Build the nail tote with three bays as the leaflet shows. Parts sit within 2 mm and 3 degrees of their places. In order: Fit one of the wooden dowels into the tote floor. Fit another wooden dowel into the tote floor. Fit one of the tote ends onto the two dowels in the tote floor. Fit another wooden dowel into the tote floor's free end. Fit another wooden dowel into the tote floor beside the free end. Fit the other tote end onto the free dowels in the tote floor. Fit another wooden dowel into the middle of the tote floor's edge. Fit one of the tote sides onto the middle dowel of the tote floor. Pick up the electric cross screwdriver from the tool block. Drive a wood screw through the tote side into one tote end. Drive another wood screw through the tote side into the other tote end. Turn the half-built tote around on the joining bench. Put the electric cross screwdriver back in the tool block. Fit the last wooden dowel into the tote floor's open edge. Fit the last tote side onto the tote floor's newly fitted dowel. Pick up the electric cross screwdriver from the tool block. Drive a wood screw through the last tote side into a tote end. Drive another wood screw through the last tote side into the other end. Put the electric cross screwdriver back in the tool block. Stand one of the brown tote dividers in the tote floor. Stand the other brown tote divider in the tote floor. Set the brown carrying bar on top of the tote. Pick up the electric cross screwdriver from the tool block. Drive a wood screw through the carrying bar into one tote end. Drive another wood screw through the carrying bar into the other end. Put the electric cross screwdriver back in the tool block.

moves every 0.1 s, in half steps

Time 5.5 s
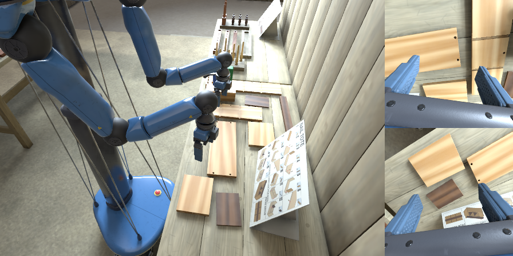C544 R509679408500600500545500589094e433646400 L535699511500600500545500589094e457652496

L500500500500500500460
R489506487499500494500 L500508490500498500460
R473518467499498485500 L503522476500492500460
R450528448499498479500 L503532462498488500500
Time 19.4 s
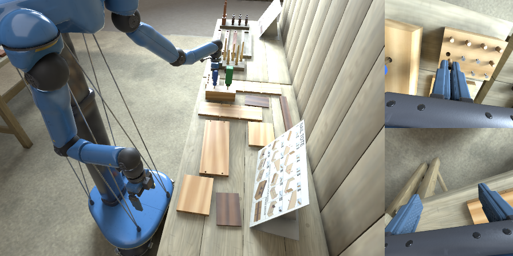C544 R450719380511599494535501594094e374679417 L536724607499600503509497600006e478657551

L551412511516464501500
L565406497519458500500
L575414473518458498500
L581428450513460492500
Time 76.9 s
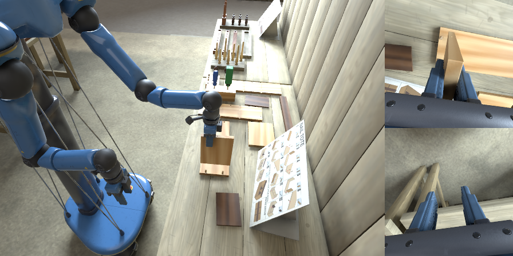C544 R431719381511599497518501598041e350679405 L516698434500600500513500599020e447654472

L495512476500498500500
L491524458
L494524467500498500500
L499520486
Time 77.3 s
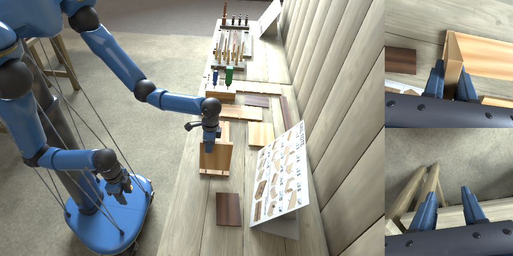C544 R431719381511599497518501598041e349679404 L515702428500600500512500599020e447653469

L500520496
R499498502 L500518500
L499512502
L499510502
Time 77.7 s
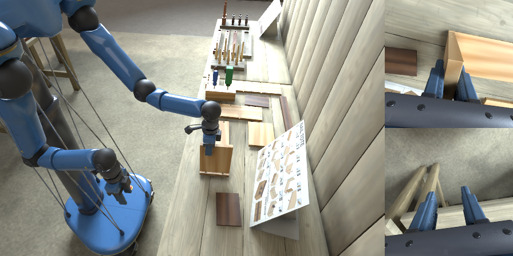C544 R431718381512599496518501598041e349679404 L515705427500600500512500599020e447653469

hold
hold
L499506502500500500510
L497500501
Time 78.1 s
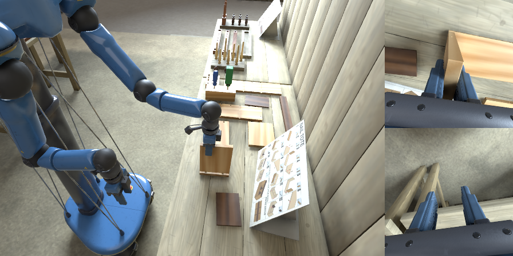C544 R431719381512599497518501598041e349679404 L515705427500600500512500599020e447653469

hold
hold
hold
L500502500
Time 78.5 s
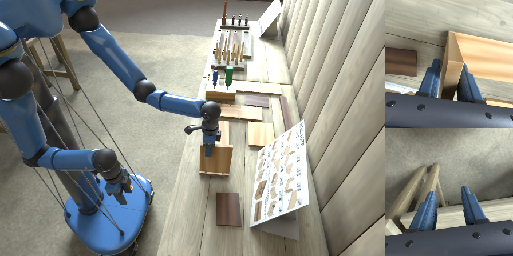C544 R431719381511599497518501598041e349679404 L515705427500600500512500599030e447653469

L501522503
L501542503
L500544500
L500536500
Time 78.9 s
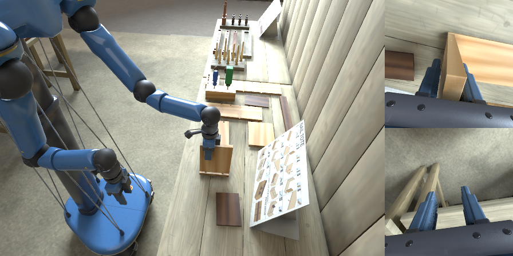C544 R431719381511599497518501598041e349679404 L515713427500600500512500599030e447653469

L500530500
L497530501
L497538501
L499544502
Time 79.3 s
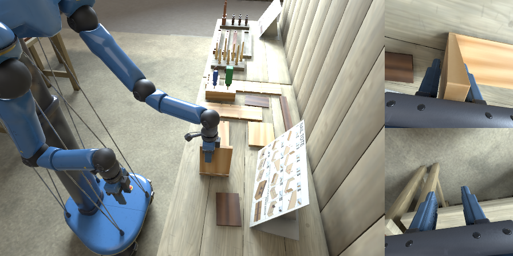C544 R430718381512599496518501598041e349679404 L515716427501600499512501599030e447652469

L498542503
hold
hold
hold
L498538503
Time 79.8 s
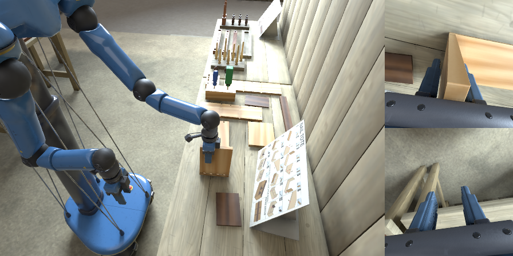C544 R430718381512599496518501598041e349679405 L515716427500600499512501599030e448652469

L498542503
L498544503
L498546503
hold
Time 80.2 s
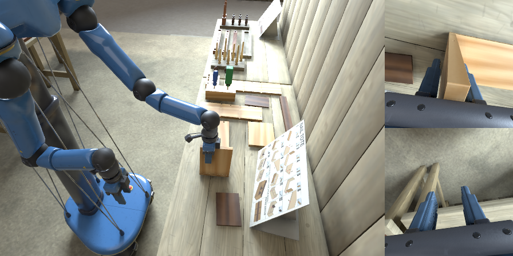C544 R430718381512599496518501598041e349679404 L515717427501600499512501599030e448652469

hold
L496548503
L496550503
L495552504
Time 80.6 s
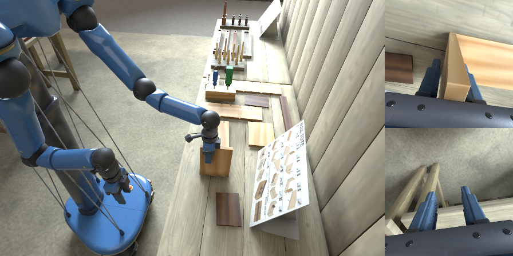C544 R430718381512599496518501598041e349679404 L515717427501600499512501599030e448652469

L497554505
hold
hold
hold
L496518503
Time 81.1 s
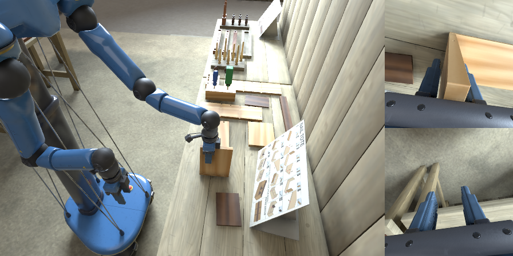C544 R430718381512599496518501598041e349679404 L515717427501600499512501599030e448651469

L496478503
L499428502
L500384500
L495386502
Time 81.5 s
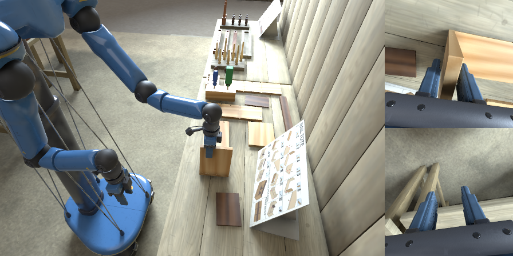C544 R432719380511599497518501598041e350679404 L516704427500600500512500599030e447653469

L499408506499500497500
L513446526494502490500
L529478551491504483500
L533506583493504487500
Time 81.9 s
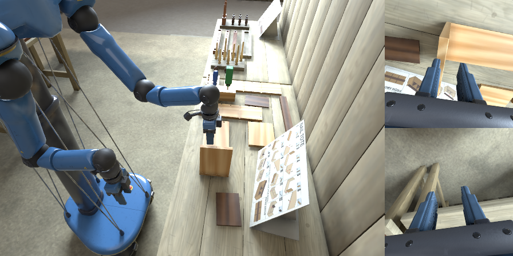C544 R431718380512599497518501598041e349679405 L518690433507600496513503599030e447655473

L536522607498502492500
L531534616499502497500
L528538617
L523540618503500504500
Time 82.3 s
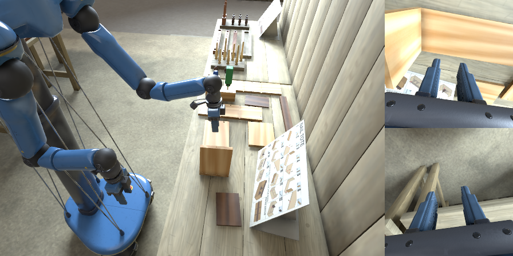C544 R431718381512599497518501598041e350679405 L525696457510599494515505599030e446660485

L518542618
L514540618503498504500
L511540619503498506500
L506538620
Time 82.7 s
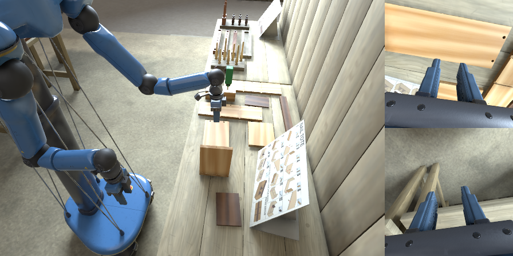C544 R431718381511599497518501598041e349679404 L528705483506600496514503599030e447662497

L498536621503500504500
L494534621502500505500
L491532621
L487530621501498503500
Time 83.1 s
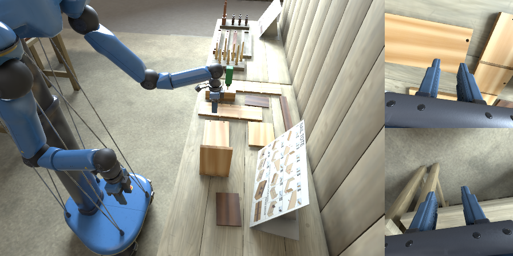C544 R431718381512599497518501598041e349679404 L527713510503600496514503599030e446663508

L481530620503498504500
L476528620503500504500
L472524619501500503500
L467522619
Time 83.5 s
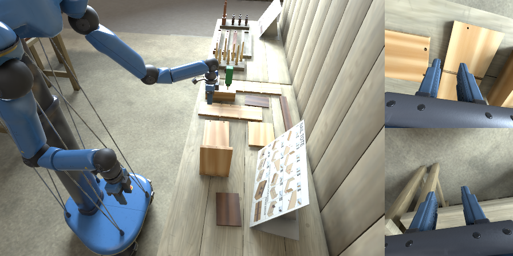C544 R431719381512599497518501598041e349679404 L522719537501600496513503599030e445663518

L464520617
L457518616502500501500
L453516616
L450514614502500501500
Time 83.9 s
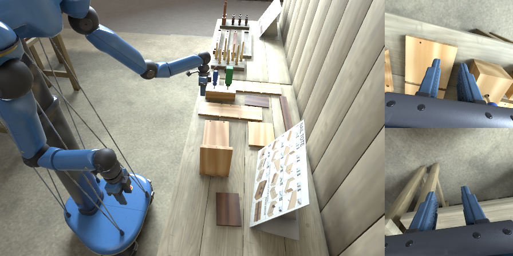C544 R431719381512599497518501598041e349679405 L513724563500600497513503599030e442662529

L446512612
L443508610504500500500
L440506606
L446504587504500500500
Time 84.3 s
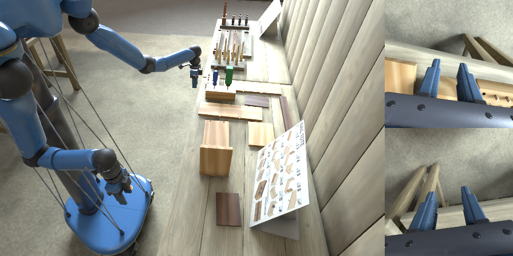C544 R431719381512599497518501598041e349679404 L501726587500600498513502599030e437660540

L459502564
L479500534503500499500
L494498510
hold
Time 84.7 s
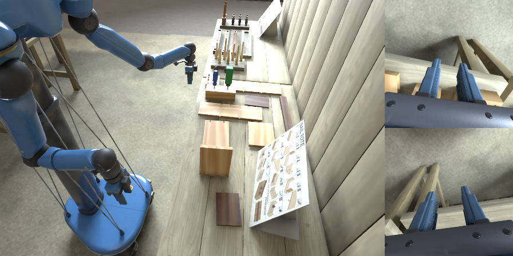C544 R431718381512599497518501598041e349679404 L495726596500600500513500599030e435660544

hold
hold
hold
B504504500
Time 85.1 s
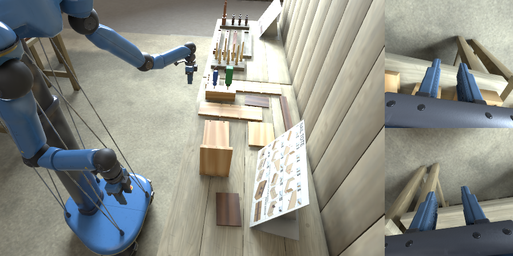C544 R431719381512599497518501598041e349679404 L495726596500600500513500599030e435660543

B511512500
L502502501 B518520500
B525527500
B531533501
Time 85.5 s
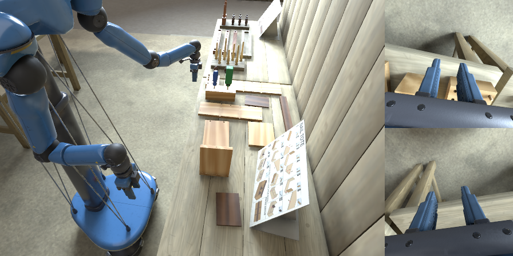C544 R441719388512599497518501598041e358679411 L505726603501600500513500599030e443660550

B534538501
B535539501
B535538500
B534536500
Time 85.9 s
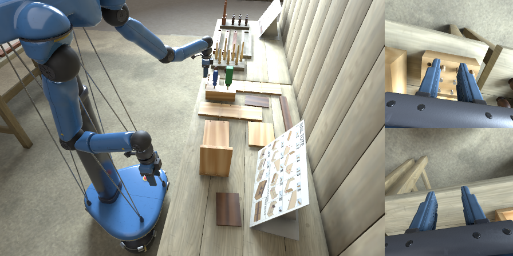C544 R460718403511599496518501598041e376679425 L524726618500600500513500599030e462660564

B531533501
B526528501
B520522500
B512514500
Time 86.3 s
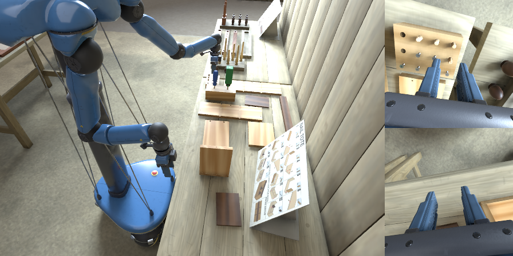C544 R473719413511599496518502598041e390679435 L537727628500600500513500599030e475660574

B505506500
hold
hold
hold
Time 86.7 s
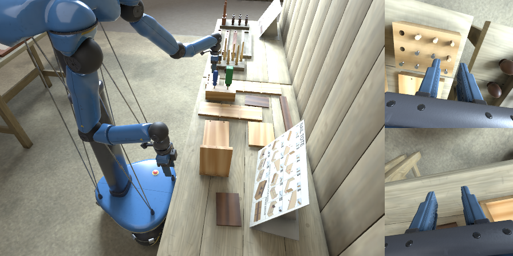C544 R472719412512599497518501598041e392679436 L536726628500600500513500599030e477660576

hold
hold
hold
hold
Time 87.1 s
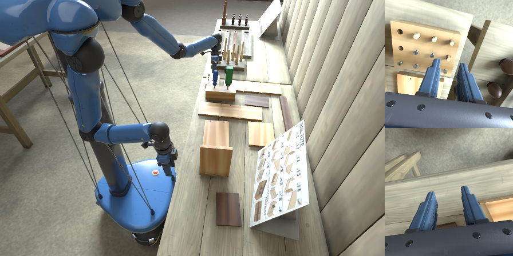C544 R473719413511599496518501598041e392679436 L537727629500600500513500599030e477660576

hold
hold
L502498497500500500490
L505498496
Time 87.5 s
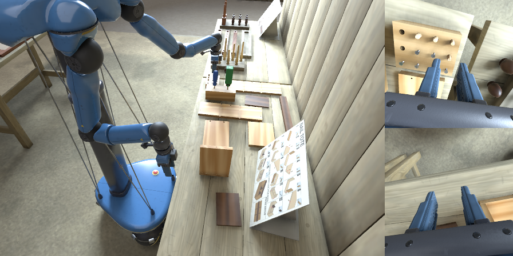C544 R473719413512599497518501598041e392679436 L537726628500600500513500599030e477660576

L502498497500502500500
hold
hold
hold
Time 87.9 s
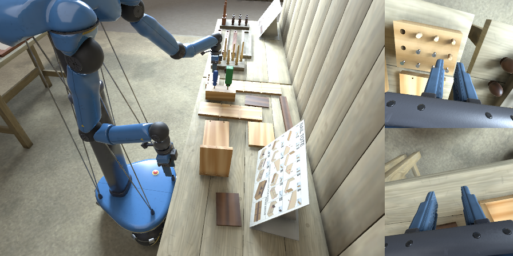C544 R473719413512599497518501598041e392679436 L537726628500600500514500599020e477660575

hold
hold
L502522501
L503544502
L502542501
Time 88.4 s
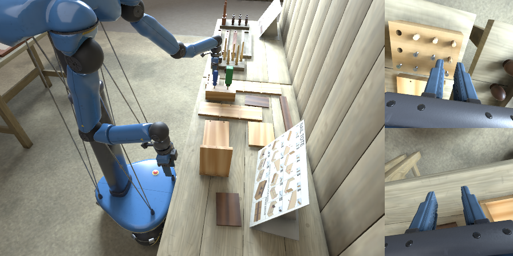C544 R473719413512599497518501598041e392679436 L537731628500600500514500599020e478659576

L502528501
L500516500
hold
hold
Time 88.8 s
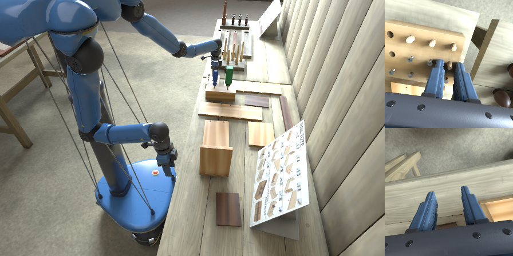C544 R473719413512599497518501598041e392679436 L537735628500600500514500599020e479658577

hold
L500500500500498500480
hold
hold
hold
